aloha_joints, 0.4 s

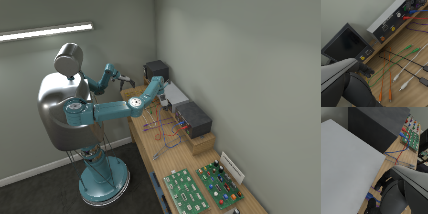R joints 86 8 -74 56 61 -102 143, 613 -91 955, 16 40 -90, -9 -90 -42, 12, tips 16 28 106, 17 67 108, 7 44 68. L joints 28 29 -10 141 27 -115 32, 415 240 986, 0 0 -100, -100 0 0, 96, tips 15 12 123, 21 -106 124, 4 -106 125. Torso joints 306. Base. Camera 219 -1002 1743, 29 73 -62, 92 -40 -4
[0.488, 0.513, -0.183, 2.467, 0.474, -2.012, 0.563, 1.00, 0.015, 0.012, 0.123, 0.021, -0.106, 0.124, 0.004, -0.106, 0.125, 1.505, 0.133, -1.291, 0.975, 1.056, -1.777, 2.500, 0.13, 0.016, 0.028, 0.106, 0.017, 0.067, 0.108, 0.007, 0.044, 0.068, 0.306, 0.000, 0.000, 0.000]

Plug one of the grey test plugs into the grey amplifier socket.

[0.487, 0.513, -0.183, 2.467, 0.473, -2.012, 0.563, 1.00, 0.015, 0.012, 0.123, 0.021, -0.106, 0.124, 0.004, -0.106, 0.125, 1.508, 0.274, -1.331, 1.232, 1.092, -1.788, 2.392, 0.12, 0.017, 0.028, 0.106, 0.018, 0.066, 0.108, 0.007, 0.043, 0.074, 0.306, 0.000, 0.000, 0.000]
